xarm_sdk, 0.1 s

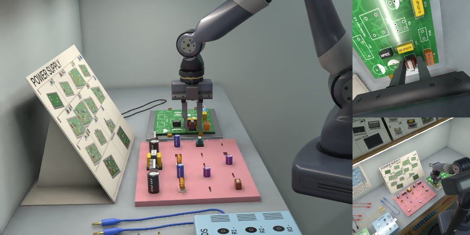R 456 142 36, 0 1 -100, -85 -52 0, 27. Camera -205 1293 453, 50 -81 -29, -85 -52 -3
arm.set_servo_cartesian([456.0, 141.6, 35.7, -179.8, 0.3, -58.5])
arm.set_gripper_position(209)

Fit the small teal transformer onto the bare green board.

arm.set_servo_cartesian([455.9, 141.5, 44.1, -179.7, 0.3, -58.5])
